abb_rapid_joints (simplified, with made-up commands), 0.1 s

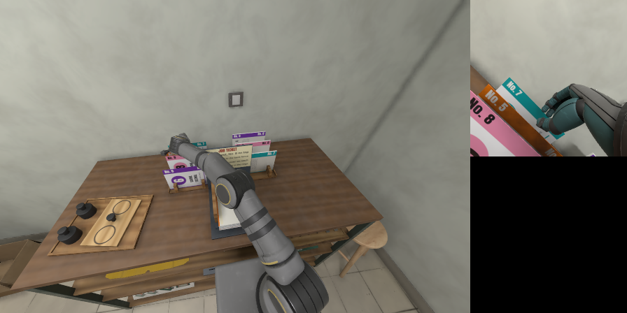R joints -22 58 20 45 -73 39 69, 702 293 188, 39 0 -92, 92 0 39, 12, tips 13 27 105, 17 52 105, 4 52 105. Torso joints 576. Base. Camera 23 146 695, 73 -13 -67, -17 -99 0
MoveAbsJ [-22.3,58.2,20.3,45.1,-73.0,39.0,68.8], v10, fine, tool0;
g_MoveTo 12.1;
Set_thumb [13.2,27.1,104.6];
Set_index [17.3,51.9,105.2];
Set_middle [3.6,51.8,105.3];
Set_torso [575.7];
Set_base [0.0,0.0,0.0];

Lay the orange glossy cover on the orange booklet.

MoveAbsJ [-21.9,58.7,21.1,44.2,-72.1,39.5,67.3], v40, fine, tool0;
g_MoveTo 12.3;
Set_thumb [13.5,26.8,104.2];
Set_index [17.3,52.0,105.9];
Set_base [-0.1,-0.1,0.0];
